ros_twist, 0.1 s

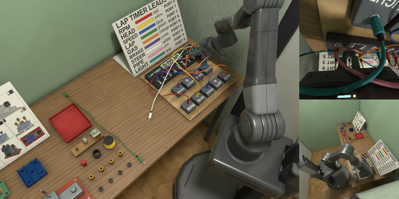R 452 -416 64, 67 0 -74, 0 100 0, 11. Base. Camera 235 557 1042, 24 -50 -83, -89 -45 1

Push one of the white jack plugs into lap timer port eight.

twist: {linear: {x: 0.000, y: 0.000, z: 0.000}, angular: {x: 0.00, y: 0.00, z: 0.00}}
gripper: {position: 0.026}
cmd_vel: {linear: {x: 0.000, y: 0.000}, angular: {z: 0.00}}
